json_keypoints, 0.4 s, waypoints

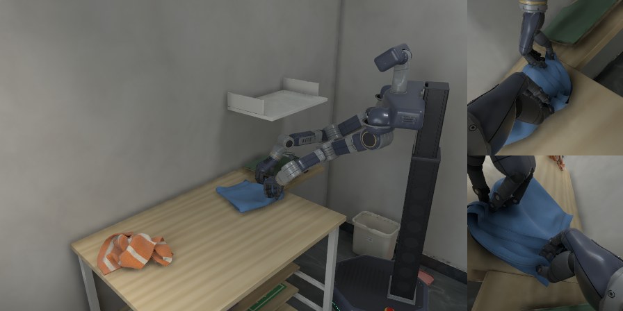R 593 154 818, 9 -1 -100, 60 80 4, 15, tips 15 29 125, 21 59 126, 4 60 125, -12 54 122, -28 57 109. L 498 267 824, 10 -7 -99, -81 57 -13, 0, tips 18 -34 124, 22 -51 126, 2 -48 126, -13 -47 122, -27 -49 110. Base. Camera -41 1814 1735, 40 -83 -39, -90 -42 -3
{"right": {"points": [582.4, 155.3, 937.1, 582.3, 139.5, 816.8, 603.5, 167.9, 818.3], "thumb": [15.3, 29.0, 124.6], "index": [20.7, 58.9, 125.6], "middle": [4.2, 60.1, 125.2], "ring": [-12.1, 54.2, 122.1], "little": [-27.6, 57.3, 109.1]}, "left": {"points": [485.6, 276.0, 942.9, 489.9, 272.7, 822.6, 506.1, 261.3, 825.1], "thumb": [17.9, -34.4, 124.4], "index": [21.9, -50.6, 125.8], "middle": [2.2, -47.9, 125.9], "ring": [-12.6, -46.8, 121.6], "little": [-27.3, -49.3, 109.5]}, "base": [0.0, 0.0, 0.000]}

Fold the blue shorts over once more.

{"right": {"points": [585.4, 158.6, 934.6, 589.6, 148.5, 814.7, 601.5, 164.5, 815.5], "thumb": [15.1, 37.3, 124.9], "index": [20.8, 48.9, 125.5], "middle": [4.2, 52.0, 125.4], "ring": [-12.1, 47.2, 122.0], "little": [-27.9, 49.2, 109.1]}, "left": {"points": [485.8, 277.3, 939.5, 489.6, 274.2, 819.1, 505.9, 262.8, 821.6], "thumb": [20.8, -76.1, 102.1], "index": [17.5, -24.9, 112.5], "middle": [5.7, -35.6, 118.8], "ring": [-12.6, -46.9, 121.7], "little": [-28.0, -49.7, 109.6]}, "base": [-0.1, 0.0, 0.000]}
